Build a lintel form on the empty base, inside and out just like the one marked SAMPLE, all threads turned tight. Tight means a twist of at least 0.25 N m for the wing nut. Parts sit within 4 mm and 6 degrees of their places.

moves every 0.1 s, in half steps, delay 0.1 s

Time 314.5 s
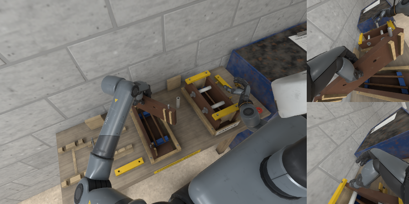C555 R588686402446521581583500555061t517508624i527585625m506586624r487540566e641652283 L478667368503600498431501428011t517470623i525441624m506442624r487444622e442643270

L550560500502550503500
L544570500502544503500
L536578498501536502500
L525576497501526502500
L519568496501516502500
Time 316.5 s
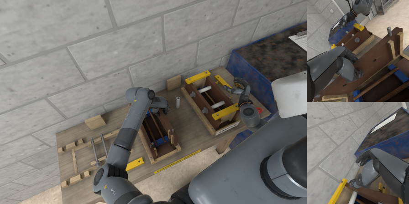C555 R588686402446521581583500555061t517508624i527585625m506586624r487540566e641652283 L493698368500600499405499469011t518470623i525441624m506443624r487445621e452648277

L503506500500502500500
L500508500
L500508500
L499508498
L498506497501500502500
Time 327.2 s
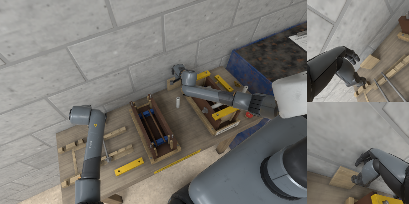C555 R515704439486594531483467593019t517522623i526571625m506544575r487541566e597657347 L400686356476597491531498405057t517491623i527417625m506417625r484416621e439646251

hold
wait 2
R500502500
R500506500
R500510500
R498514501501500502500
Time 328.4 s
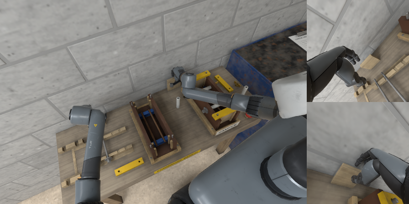C555 R515711440486594531483467593019t517522623i526571625m506544575r487541566e594658346 L400686356476597491531498405057t517491623i527417625m506417625r484416621e439646251

R498520501
R500518503
R500514503
R498510501
R500508500
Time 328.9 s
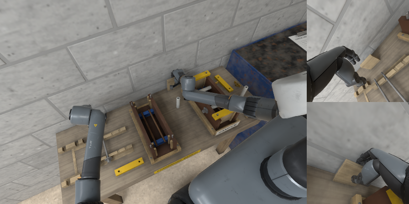C555 R514716440486594531483467593019t517522623i526571625m506544575r487541566e591659345 L400686356476597491531498405057t517491623i527417625m506417625r484416621e439646251

hold
hold
hold
Rt500504500i500495500
hold
Rt500504500i500495500
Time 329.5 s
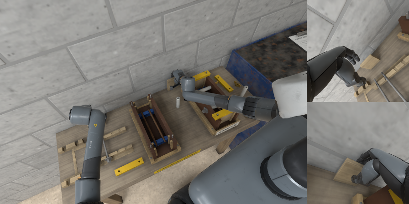C555 R514717440486594531483467593014t517525623i525567625m506544575r487541566e591659345 L400686356476597491531498405057t517491623i527417625m506417625r484416621e439646251

Rt500503500i500495500
Rt500503500i500501500
Rt500503500i500501500
Rt500503500
Rt500503500
Rt500503500
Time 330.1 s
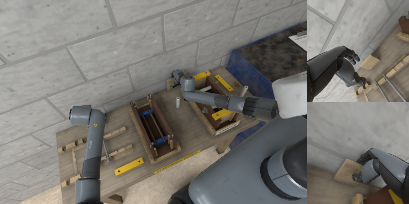C555 R514717440486594531483467593008t517531623i525567625m506544575r487541566e591659345 L400686356476597491531498405057t517491623i527417625m506417625r484416621e439646251

Rt500503500
Rt500503500
Rt500503500
Rt499503500
Rt499503500
Rt500503500
Rt501506498i499491497m500500499
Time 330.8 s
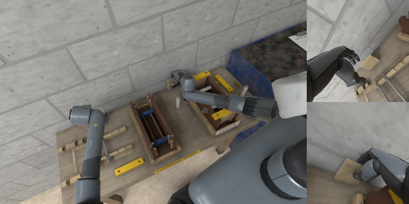C555 R514717440486594531483467593005t516535624i525568625m506544575r487541566e591659345 L400686356476597491531498405057t517491623i527417625m506417625r484416621e439646251

Rt502514495i498482494m500500497r500500497
Rt503520492i498476491
R501496502t503521491m500500497r500500497
R501490502m500500497r500500497
R502480499t506521492m500500497r500500497
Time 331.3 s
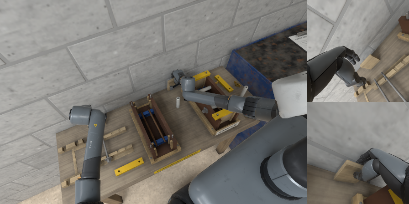C555 R514716441486594531483467593001t514536623i525563624m506544572r487541563e591659345 L400686356476597491531498405057t517491623i527417625m506417625r484416621e439646251

R501468494502496499500t507521492m500500497e522494506
R498454487502490499500m500500497r500500497e536490508
R495440476503484500500e545490507
R491432464502480499500t507521492m500500497r500501497e551488505
R487428452503478498500e551484505
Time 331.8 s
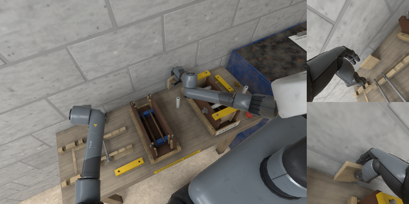C555 R514704437483593531475465590001t514536623i525562624m506544567r487541559e601656347 L400686356476597491531498405057t517491623i527417625m506417625r484416621e438646251

R480428443503478498500t508522492m500500497e545482507
R474428437502480499500r500501499
R465430436502482499500
R458434436500486497500
R451438437499492498500
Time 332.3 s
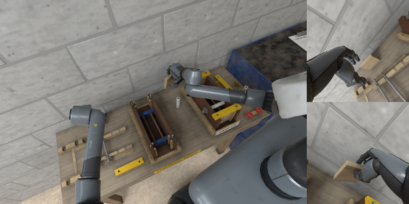C555 R505683419479593530457464583001t515536623i525562624m506544564r486543557e609653348 L400686356476597491531498405057t517491623i527417625m506417625r484416621e438646251

R442442438500496500500e471498511
R436450443
R429454443498502501500
R422464448497508500500
R417474454497514500500
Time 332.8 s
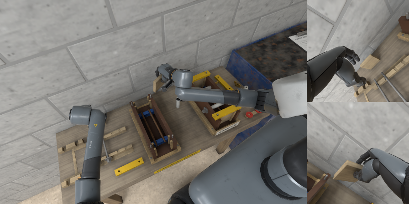C555 R487670403479593530458464583001t515536623i525562624m506544564r486543557e594654350 L400686356476597491531498405057t517491623i527417625m506417625r484416621e439646251

R414488461496518501500e399500497
R418506466497522502500e400496492
R429518475498526501500
R445526483497524502500t508522491m500501499
R463524490497518502500
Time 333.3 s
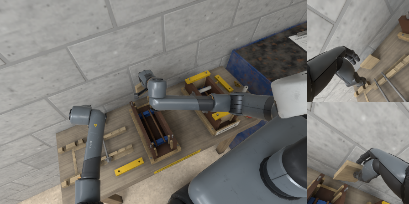C555 R468671395484594530475467591001t515536623i525562624m506544564r486543557e568654347 L400686356476597491531498405057t517491623i527417625m506417625r484416621e439646250

R481520494498512501500e470490497
R492512496500508500500e488488507 L503498500
R500506500500504500500e497490510
R500502500e502494509
hold
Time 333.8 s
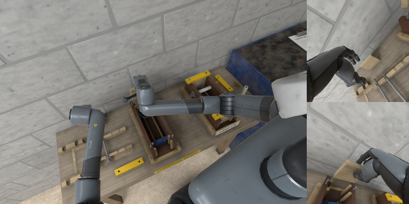C555 R464676394487594530484468593002t517535623i525563624m506545563r486543557e564651347 L400686356476597491531498405057t517491623i527417625m506417625r484416621e439646251

hold
hold
Rt506523490i499481493
hold
hold
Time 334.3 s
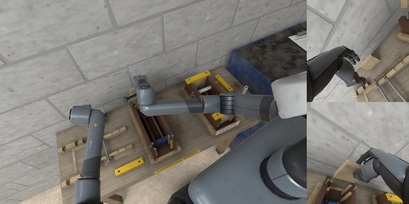C555 R464676394486594530483468593002t517536623i525563624m506545563r486543557e564651348 L400686356476597491531498405057t517491623i527417625m506417625r484416621e439646251

R500500500499502498500
R499504498495502496500
R498506497492502496500
R499508498491504494500e489490505
R500508500491504492500e487484509
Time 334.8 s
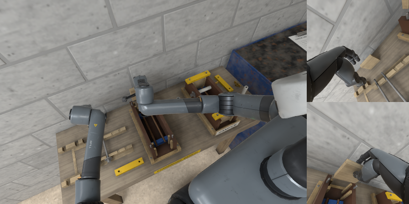C555 R463677394489596526484472595002t517536623i525564624m506545563r486543557e562650348 L400686356476597491531498405057t517491623i527417625m506417625r484416621e439646251

R502510499491502492500e487484509
R500510497490502493500e488486507
R500508497491504494500
R498506497494502495500
R499510498
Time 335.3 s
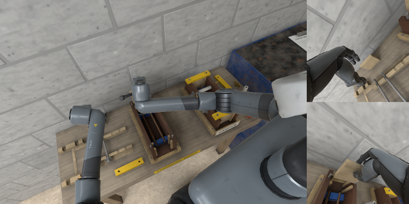C555 R464680393497598518485481597002t517536623i525564624m506545563r486543557e559647349 L400686356476597491531498405057t517491623i527417625m506417625r484416621e439646251

R500510500
R502510499
R502510499
R500510500
R500510500
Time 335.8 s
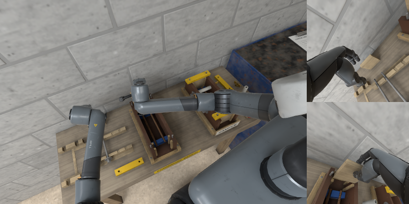C555 R463684393498598518485482597002t517536623i525564624m506545563r486543557e558648348 L400686356476597491531498405057t517491623i527417625m506417625r484416621e439646251

R500510500
R502508499
R502504499498502501500
hold
R500498500500500500500
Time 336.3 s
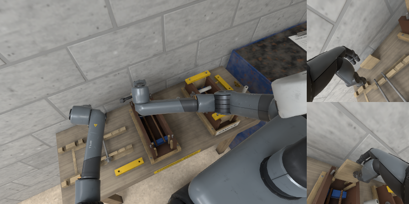C555 R463685393498599517486483597002t517536623i525564624m506545563r486543557e558648347 L400686356476597491531498405057t517491623i527417625m506417625r484416621e439646251

R500498500
hold
R500504500
R500512500
R502524499t505521491
R502534499
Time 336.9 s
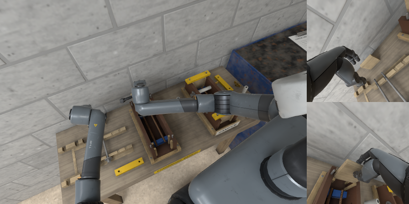C555 R463687393498598517486483597002t517536623i525564624m506545563r486543557e558649347 L400686356476597491531498405057t517491623i527417625m506417625r484416621e439646251

R500542500
R499544498
R500546500
R500546500
R500542500
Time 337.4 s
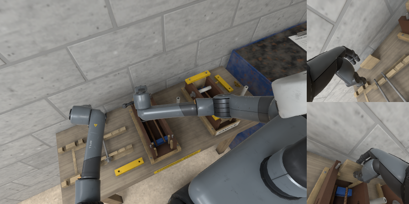C555 R463701393498598517485483597002t517536623i525563624m506545563r486543557e557651344 L400686356476597491531498405057t517491623i527417625m506417625r484416621e439646251

R500540500e495500496
R501532502
R501522502
R500514500
hold
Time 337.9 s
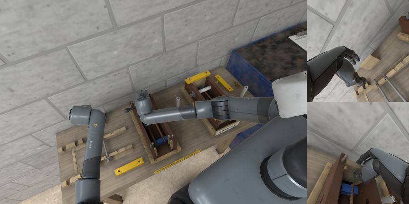C555 R463709393498598517485483597002t517536623i525563624m506545563r486543557e556651342 L400686356476597491531498405057t517491623i527417625m506417625r484416621e439646251

R500502500
hold
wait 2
Lt500501501i500497501m500499500r500501500
Lt499508501i501490502m500493501r501512497
Lt500516500i501484501m500485501r503534481
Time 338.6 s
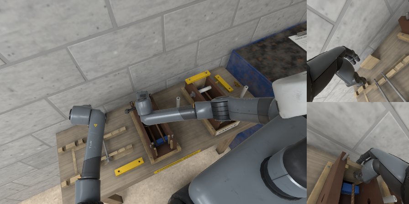C555 R463709393498598517485483597002t517536623i525563624m506545563r486543557e556651342 L400686356476597491531498405060t517491624i527415625m506416625r484417621e439646251

Lt500519498i501485499m500480500r503541458
Lt500515497i501488497m500483499r502528453
Lt500508498r500511468
hold
Lr500500494
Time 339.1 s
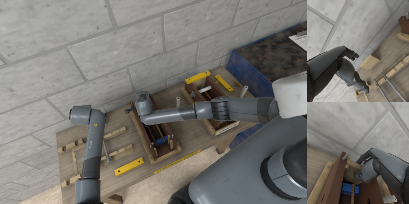C555 R463709393498598517485483597002t517536623i525563624m506545563r486543557e556651342 L400686356476597491531498405096t517513622i529397625m506394625r487460571e439646251

Rt505518493i499484494 Lt500498501i500501500m500502500
R500502500t502507498i500494498 L498506507t500492502i499506500m500508500
Rt500499500i500501500 L493512515t500489502i499510500m500512500
R500502500499500498500i500501500 L489522528t500489501i499508499m500511500
Rt500498500i500501500 L482532540t500488500i499508499m500512500
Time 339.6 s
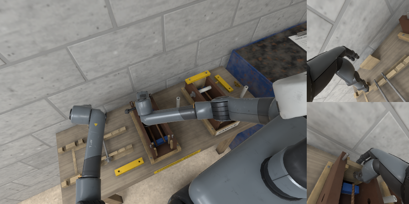C555 R463709393498598517485483597004t516535623i525565625m506545563r486543557e556651342 L399688358476597491531499405083t517504624i528407625m506403625r487460567e439646254

Rt500498500i500501500 L478544551t500490500i499509500m500512500
Rt500493500i500504500m500500501r500500501 L476550555t500491500i500504500m500505500
R500494500t500485500i501511500m500499505r500499505 L480550550t500495500i500504500m500505500
R502484499t501481500i502516500m500498507r500498506 L482544540t500501500i500499500m500501500
R502470499t501481500i502517500m500498507r500498507 L487530527t500493500i500505500m500506499r500500499
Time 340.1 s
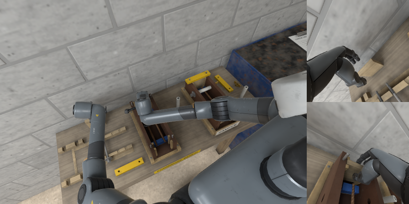C555 R463708393498599517485483597022t516521623i526576625m506544567r487541561e556651343 L393702373477597490531498405060t517492624i527415625m506415625r487460567e444644272

R502456499i501510500m500500506r500499505 L493518515t500499500i500501500m500501500r500500501
R509442506500498500500i500503500m500501505 L498510507t500493500i500503500m500504500r500500499
R515430514500496500500r500500502 L498504504t500501500i500499500m500499501r500500501
R522424526500490497500 L500502503m500499500
R529422536498482494500e538482542
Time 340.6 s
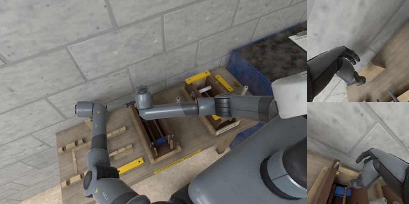C555 R466691396498599517481483597039t517508623i527584625m506544574r487540566e562650348 L392705375476597491531498405055t517488624i527417625m506417625r487460567e446642276

R534428542498472491500e547476547
R533436545497462490500
R534444542499456488500
R533448538502452489500
R534452537503450488500
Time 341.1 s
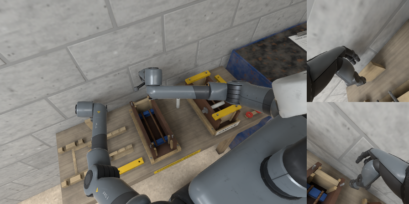C555 R475676406502599516450487586039t517508623i527584625m506544575r487540566e576643359 L392705375476597491531498405056t517489624i527417625m506416625r487460567e446643276

R534456537505450489500
R536458536507450490500
R538460534510450490500e556458529
R536462533513452491500
R538464532516452491500
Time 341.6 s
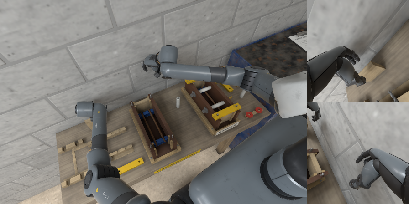C555 R486663418503596526413489548039t517508623i527584625m506544575r487540566e591633367 L392705375476597491531498405056t517489624i527417625m506416625r487460567e446643276

R539466529517454490500
R540470528520456490500
R539472526521456492500
R539474523524456492500
R540476520527456490500
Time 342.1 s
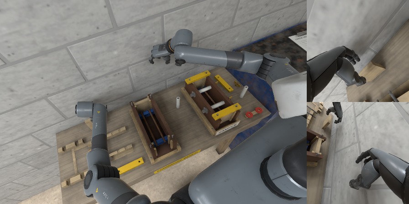C555 R496655426495589545400492504039t517508623i527584625m506544575r487540566e604623369 L392705375476597491531498405056t517489624i527417625m506416625r487460567e446643276

R540482518529458489500
R539484516530460490500
R538486514533462491500
R538490512535464490500
R539494509535466490500
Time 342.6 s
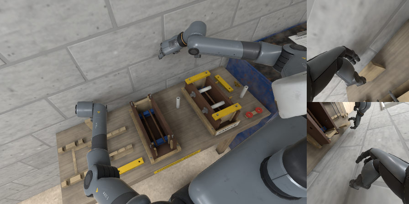C555 R506650430482573566406507467039t517508623i527584625m506544575r487540566e616615368 L392705375476597491531498405056t517489624i527417625m506416625r487460567e446643276

R538498507536466488500
R538500504538468487500
R534502500539470486500
R533504498541472485500
R532508496541474485500
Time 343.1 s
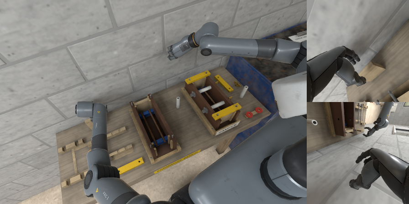C555 R515649432468551580420531448039t517508623i527584625m506544575r487540566e626609363 L392705375476597491531498405056t517489624i527417625m506416625r487460567e446643276

R532512494541474485500
R530514490541476482500
R527516490543478481500
R526516488543480481500
R528520487543482478500
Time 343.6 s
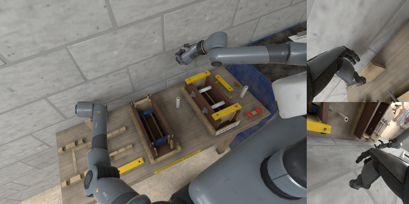C555 R524652429454521586442567453039t517508623i527584625m506544575r487540566e635607358 L392705375476597491531498405056t517489624i527417625m506416625r487460567e446643276

R525522484542484476500
R524522482541484475500
R521524482543486474500
R519524481541488475500
R512516486525492484500
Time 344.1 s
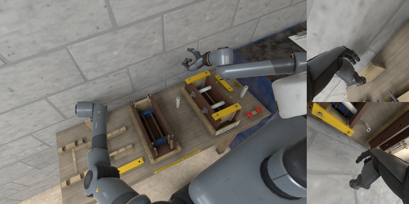C555 R529657425445501583465590475039t517508623i527584625m506544575r487540566e639612352 L392705375476597491531498405056t517489624i527417625m506416625r487460567e446643276

hold
R501500502502500499500
hold
R500500500502500499500
R508510491516496488500
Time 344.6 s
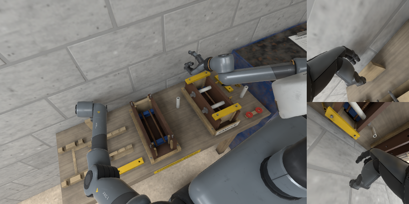C555 R530658424442498582470594482039t517508623i527584625m506544575r487540566e640613352 L392705375476597491531498405056t517489624i527417625m506416625r487460567e446643276

R516522481531492475500
R517526475536492468500
R517528475538492467500
R514530475537494466500
R514528475536496464500
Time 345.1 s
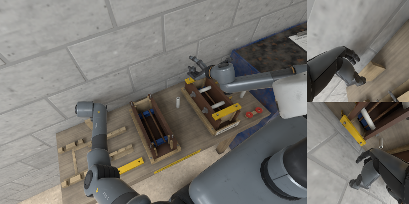C555 R534664418435490576496599510039t517508623i527584625m506544575r487540566e641618349 L392705375476597491531498405056t517489624i527417625m506416625r487460567e446643276

R511528475534496462500
R511528475533496461500
R511528475532498459500
R511528475532500459500
R508526477529500459500
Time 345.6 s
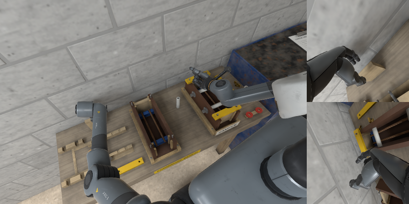C555 R537672411429492570531586541039t517508623i527584625m506544575r487540566e639624349 L392705375476597491531498405056t517489624i527417625m506416625r487460567e446643276

R507526475528502457500
R505526476525504457500
R505526476525506457500
R503524478524506455500
R502524479521508455500
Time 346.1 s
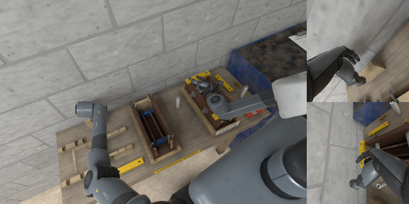C555 R539680404430504572562553558039t517508623i527584625m506544575r487540566e633633349 L392705375476597491531498405056t517489624i527417625m506416625r487460567e446643276

R501520482520508456500
R500518483520508456500
R499518488516510458500
R498514491514510465500
R498510494509506476500
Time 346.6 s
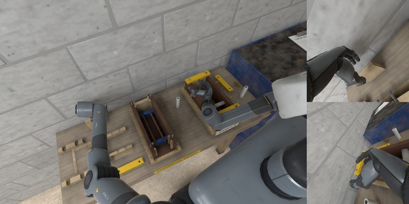C555 R539685400441518579581512558039t517508623i527584625m506544575r487540566e624642350 L392705375476597491531498405056t517489624i527417625m506416625r487460567e446643276

R499506496505504484500
hold
R500502500500502497500
hold
R500500500
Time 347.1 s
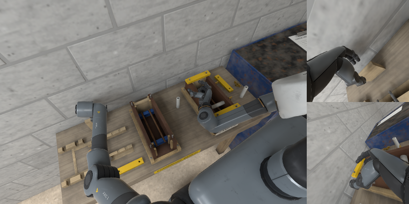C555 R539687400446521581583500556039t517508623i527584625m506544575r487540566e622644350 L392705375476597491531498405056t517489624i527417625m506416625r487460567e446643276

hold
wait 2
L500502500t500496500i500505500m500505500
L499506498
L499512498m500505500
L499518498t500496500i500505500m500505500
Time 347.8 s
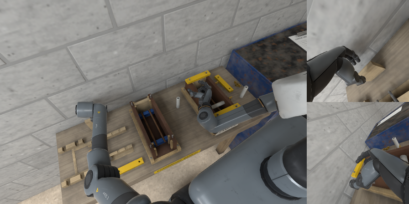C555 R539687400446521581583500556039t517508623i527584625m506544575r487540566e622644350 L392706375476597491531498405049t517486624i526421625m506421625r487460567e446643276

L497522500t500496500i499505500m500505500
L496526498t500496500i499505500m500505500
L498528497t500496500i499506500m500505500
L499526498t500495500i499506500m500505500
L497522500t500495500i499506500m500505500
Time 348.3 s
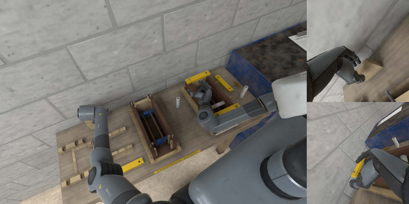C555 R539687400446521581583500556039t517508623i527584625m506544575r487540566e622644350 L391713375476597491531498405035t517480624i526429625m506429625r487460567e448643279

L497518500t500495500i499506500m500505500
L500514500t500495500i499506500m500505500
L500510500t500495500i499506500m500505500
Lt500494500i499506500m500505500
L500502500t500495500i499507500m500505500
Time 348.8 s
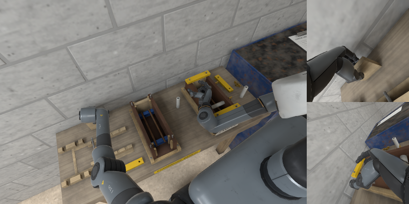C555 R539687400446521581583500556039t517508623i527584625m506544575r487540566e622644350 L391717375476597491531498405019t517473624i525438625m506436625r487460567e450643282

Lt500494500i499507500m500505500
Lt500499499i500502499m500505500
Lt500499499m500506500
Lt500495499i500505499m500501500
Lt501483496i499511497m500505497r500500498
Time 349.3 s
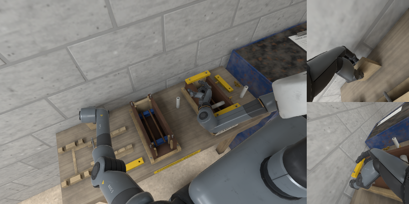C555 R539687400446521581583500556039t517508623i527584625m506544575r487540566e622644350 L391717375476597491531498405015t517473624i525441625m506442626r487460567e450643282

Lt503471491i499516495m500510494r500500497
Lt504464485i498521491m500515491
Lr500500497
Lm500515492r500500497
Lr500500497
